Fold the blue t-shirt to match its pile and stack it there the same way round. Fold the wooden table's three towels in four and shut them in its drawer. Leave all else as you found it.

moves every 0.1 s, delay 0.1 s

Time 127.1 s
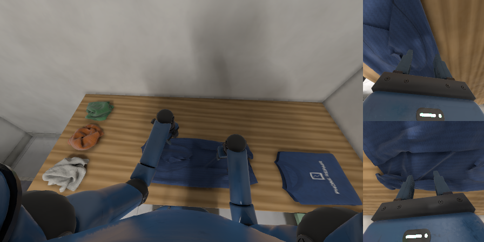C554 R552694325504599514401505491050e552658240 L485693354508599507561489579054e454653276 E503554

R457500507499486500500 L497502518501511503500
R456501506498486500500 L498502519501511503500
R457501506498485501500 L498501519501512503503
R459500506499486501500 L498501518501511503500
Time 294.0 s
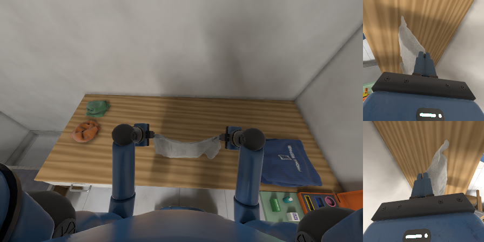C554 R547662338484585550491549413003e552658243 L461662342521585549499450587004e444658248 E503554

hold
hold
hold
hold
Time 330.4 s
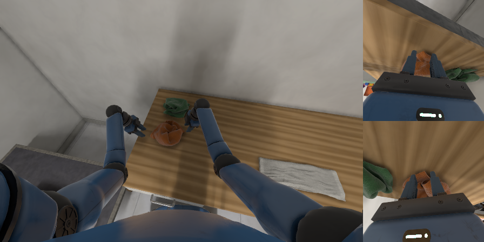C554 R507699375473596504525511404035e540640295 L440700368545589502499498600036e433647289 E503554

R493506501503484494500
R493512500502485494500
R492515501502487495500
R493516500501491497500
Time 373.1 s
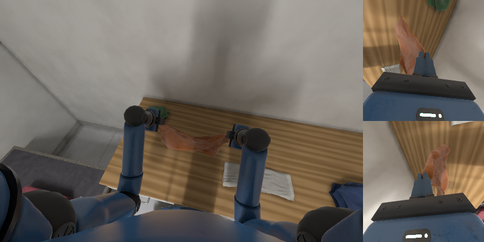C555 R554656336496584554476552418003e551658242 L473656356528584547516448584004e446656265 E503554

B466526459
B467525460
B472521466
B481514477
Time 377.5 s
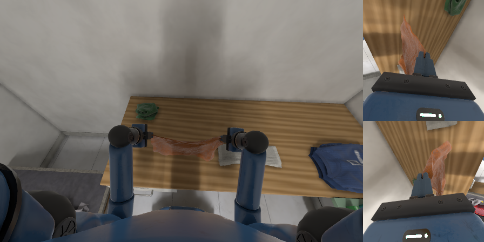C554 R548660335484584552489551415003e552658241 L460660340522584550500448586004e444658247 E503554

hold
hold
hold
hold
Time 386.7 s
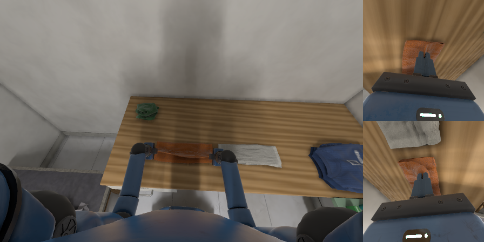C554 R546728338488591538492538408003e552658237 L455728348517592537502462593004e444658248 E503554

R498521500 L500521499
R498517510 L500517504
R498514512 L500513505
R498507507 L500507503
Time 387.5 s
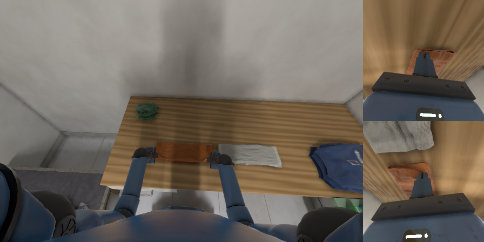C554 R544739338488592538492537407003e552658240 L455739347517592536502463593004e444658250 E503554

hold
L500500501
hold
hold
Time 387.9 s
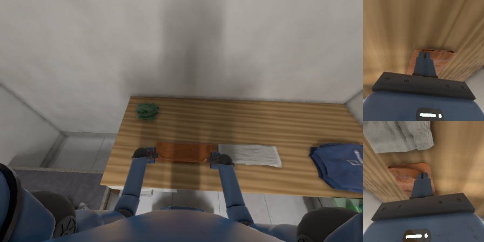C554 R544739338488592538492537407003e552658240 L455739347516592536502463593004e444658250 E503554

hold
R501498496500500500519 L500498496500500500518
R503495492500500500526 L499495492500500500525
R504490489 L497489489
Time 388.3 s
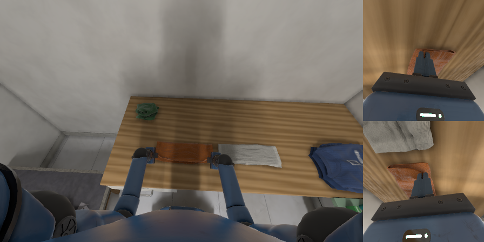C554 R544738338488592538492537407003e552658240 L455739346517592536502463593004e444658250 E503554

R505484487500500500528 L496484488500500500527
R507481489499500500500 L494481489499500500500
R508481493498500500512 L493481491498500500505
R509481495497500500500 L493481494497501500500
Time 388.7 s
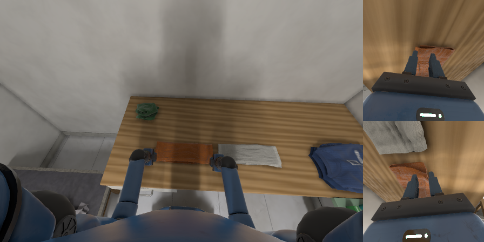C554 R547732333488592537492537407031e551658234 L453732341516592535502464593031e444658243 E503554

R511481495496500500503 L492481495496501500500
R511480496494499500500 L491480496494500500500
R512480497493499500500 L491480496494500501504
R510484498495500500500 L492484498495500501500
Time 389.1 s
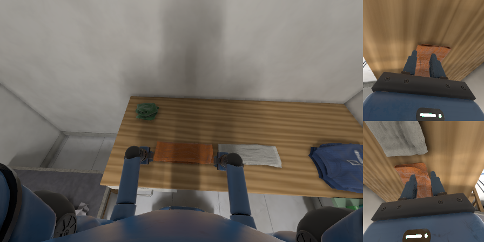C554 R551723330487594531492531405037e551658233 L450724339517594530503470595034e444658242 E503554

R507489498496500500500 L494489498496500500500
R504494499 L497494499497501500500
hold
L500500501500500500500
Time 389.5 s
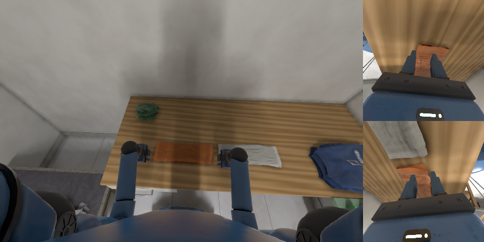C554 R555718329487596526493525403037e551658235 L447718338516596523504476597038e444658245 E503554

L500500500
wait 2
L500500501
R500500501
hold
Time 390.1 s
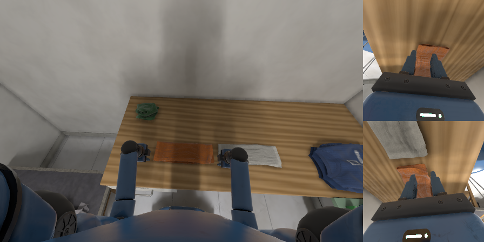C554 R555718330487596526493525403037e551658235 L447718338516596524504476597038e444658245 E503554

hold
hold
B502500500
B508500500
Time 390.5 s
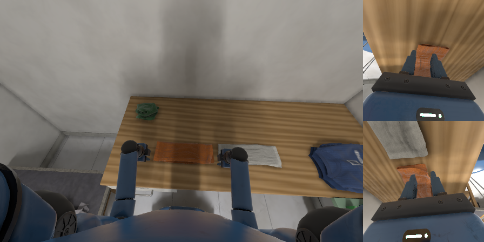C554 R555718330487596526493525403037e551658236 L447718338516596524504475597038e444658245 E503554

B518500499
B526499498
B530499498
B530499499
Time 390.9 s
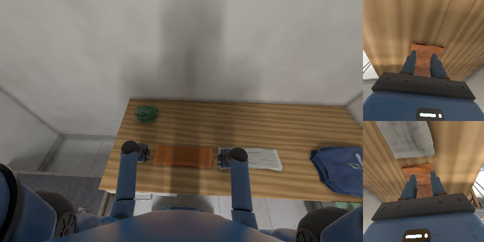C554 R555718331487596526493525404037e551658235 L447718339516596524504475597038e444658244 E503554

B527500499
L500499498 B520500499
B511500499
hold
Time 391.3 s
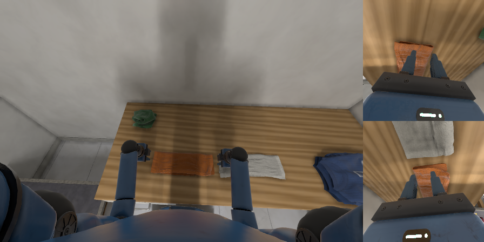C555 R555719329487596525493524403037e551658233 L447719337516596523504476597038e444658242 E503554

R500498496
hold
hold
hold
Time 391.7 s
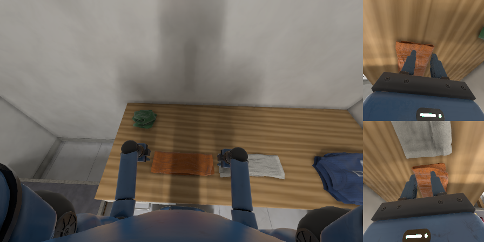C554 R555718330487596526493525403037e551658237 L447718339516596524504475597038e444658246 E503554

hold
hold
hold
hold
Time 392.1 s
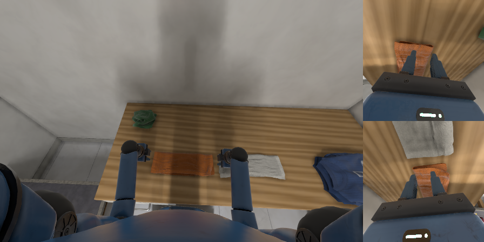C554 R555718329487596526493525403037e551658235 L447719338516596523504476597038e444658244 E503554

R496499499499503501500
R492500500498506501503
R488501502498509501500
R484501502497511502504
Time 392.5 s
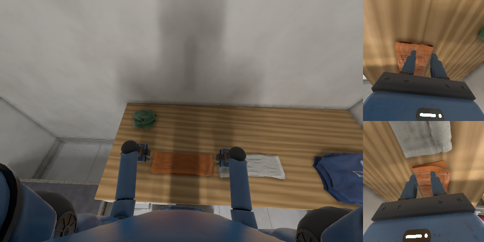C554 R552718330488596525486523404037e551658236 L447718338516596524504475597038e444658245 E503554

R482500501496512503500
R481500501496513503500
R481500501497514502500
R481500501496514502500
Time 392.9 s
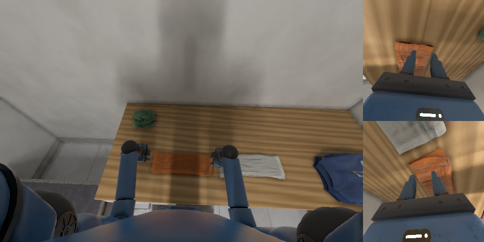C554 R544719330489597522467517407041e552658238 L447718338516596524504476597038e444658245 E503554

R481501501496514502500
R481502501496514502504
R482501501496514502500
R482501502497515502505
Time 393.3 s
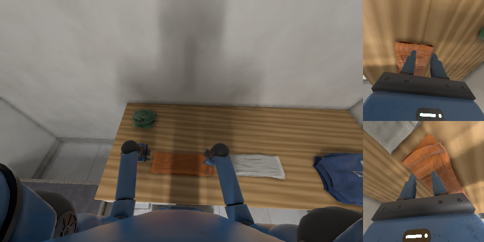C554 R536719331491598518447511416041e552658240 L447718338516596524504476597038e444658245 E503554

R482501501497515501500
R482501501496514501500
R482502501496514501500
R482502501497514501500
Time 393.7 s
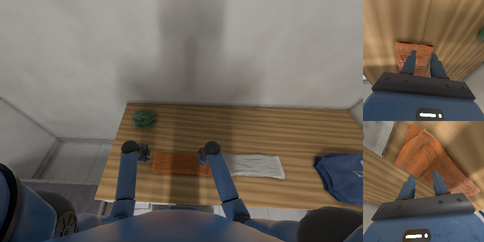C554 R528720332493599515430506429046e551658245 L447718338516596524504475597038e444658245 E503554

R483502501497514501500
R483502501496514501504
R483502501496514501500
R483502502497515501500
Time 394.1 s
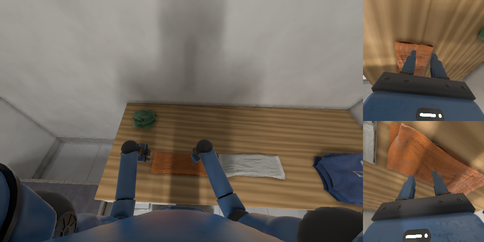C554 R520721332495599511416501446046e549658249 L447718338516596524504476597038e444658245 E503554

R483503501497515500500
R482503501497515500500
R481505501497516500500
R480507502496517500500
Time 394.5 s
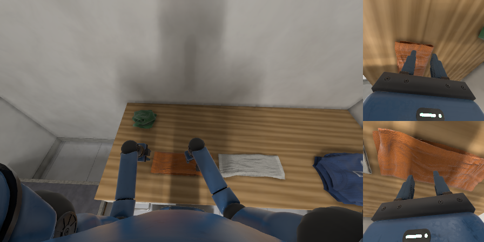C554 R512723333497600507406499467050e546657255 L447718338516596524504475597038e444658245 E503554

R480509501496518500500
R481510501496518499500
R483512501497516499500
R486513501498513499500
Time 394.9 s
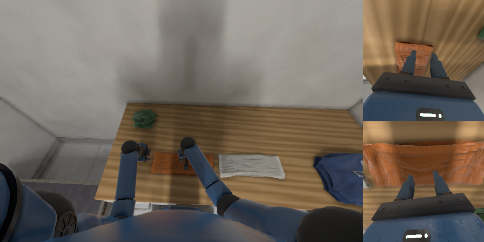C554 R504727334499600502400499493050e541655261 L447718338516596524504476597038e444658245 E503554

R491515501498508499500
R496517501499504500500
R498519500
R500521499
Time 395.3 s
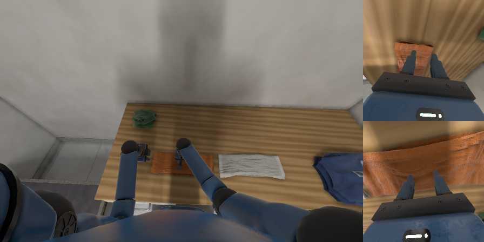C554 R501734334501600500400501504050e538653267 L447718338516596524504476597038e444658245 E503554

R500518500
R500513500
R500507499
hold
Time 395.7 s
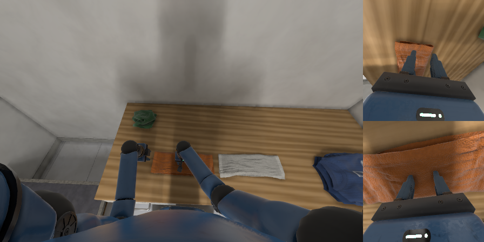C554 R500741334500600500400500504050e536652269 L447718338516596524504476597038e444658245 E503554

R500501499
hold
R501501500500500500493
hold
R502501499500500500490
R504501499500500500490
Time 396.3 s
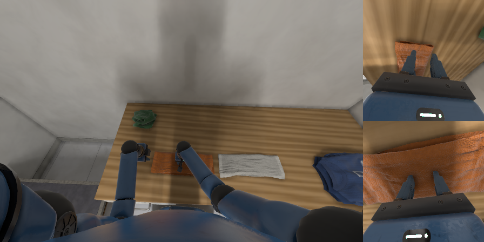C554 R501742334500600500400500504046e536652269 L447718338516596524504475597038e444658245 E503554

R504501499500500500490
R504501499
R504501499500500500491
R504502499
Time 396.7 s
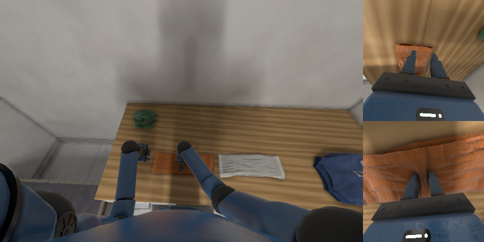C554 R502741334500600501400500504030e537653269 L447718338516596524504475597038e444658245 E503554

R504501500499500500493
R504501500
R504502499500500499493
R504502499
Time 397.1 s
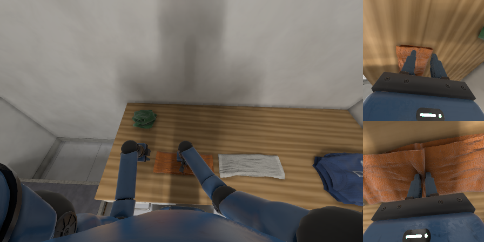C554 R503741334500600500400500504015e538653269 L447718338516596524504475597038e444658245 E503554

R504502499500500500495
R505502499500500500495
R505502499
hold
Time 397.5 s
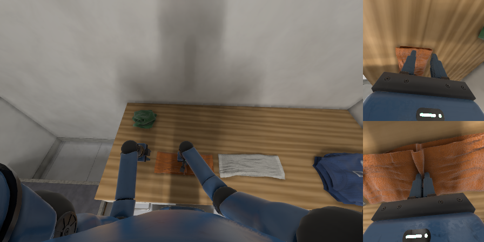C554 R504741334500600501400500505009e538653268 L447718338516596524504475597038e444658245 E503554

hold
hold
R501498499
R500494499
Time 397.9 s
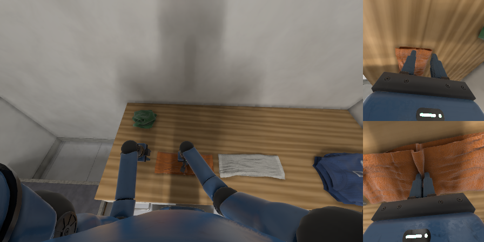C554 R504741334500600501400500505008e538653268 L447718338516596524504475597038e444658245 E503554

R499488499
R498483499
R497481499
R497481500
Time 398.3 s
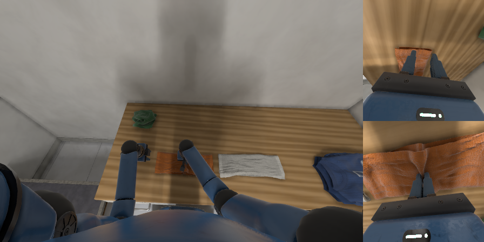C554 R504735333500600500400500505008e539654265 L447718338516596524504476597038e444658245 E503554

R497484500
R498490500
R499495500
hold
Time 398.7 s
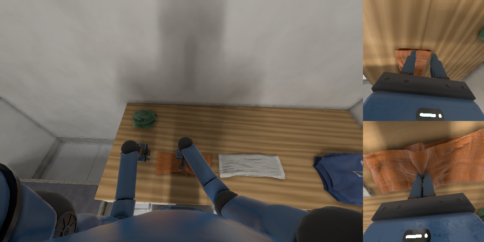C554 R503730334500600501400500505008e539654264 L447718338516596524504475597038e444658245 E503554

hold
hold
hold
R500493500
R500486500
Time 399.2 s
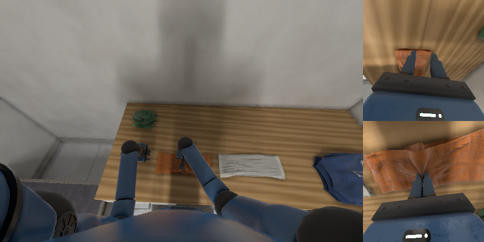C554 R503729334500600500400500505008e539654264 L447718338516596524504475597038e444658245 E503554

R500478500
R499472500
R498469500
R497469500
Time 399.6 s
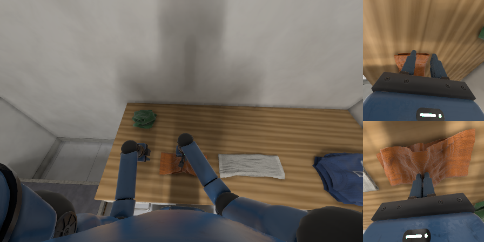C554 R502719334500600501400500505008e540655263 L447718338516596524504476597038e444658245 E503554

R497470500
R496471500
R494471500
R491472501
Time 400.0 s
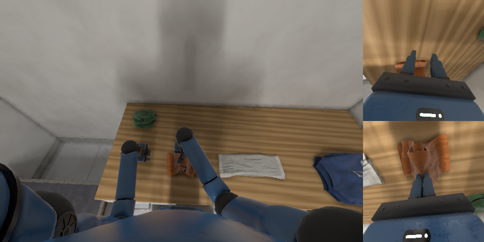C554 R501705334500600501400500505008e539654263 L447718338516596524504476597038e444658245 E503554

R488473501
R485474500
R487479500
R490486500
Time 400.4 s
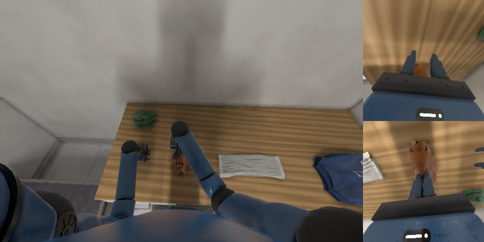C554 R495694334500600501400500504008e536653267 L447718338516596524504476597038e444658245 E503554

R495493501
R499498500
hold
hold
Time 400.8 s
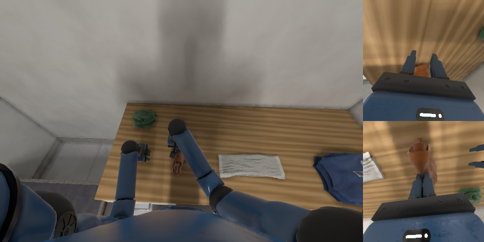C554 R493691334500600500400500505008e535652268 L447718338516596524504476597038e444658245 E503554

hold
hold
hold
hold
